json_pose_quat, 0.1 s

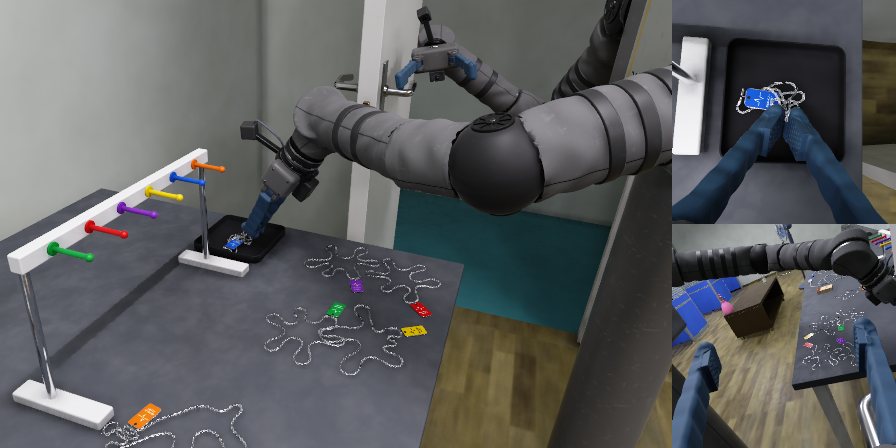R 390 -251 268, 7 99 -7, 97 -9 -23, 124. L 696 6 38, 48 -18 -86, -34 -94 0, 1. Camera 514 850 484, 4 -89 -45, -100 -8 6
{"right": {"position": [0.390, -0.251, 0.268], "rotation": [0.520, -0.591, -0.431, -0.441], "gripper": 0.124}, "left": {"position": [0.696, 0.006, 0.038], "rotation": [0.049, 0.949, -0.167, 0.264], "gripper": 0.001}}

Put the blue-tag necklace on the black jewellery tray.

{"left": {"gripper": 0.024}}
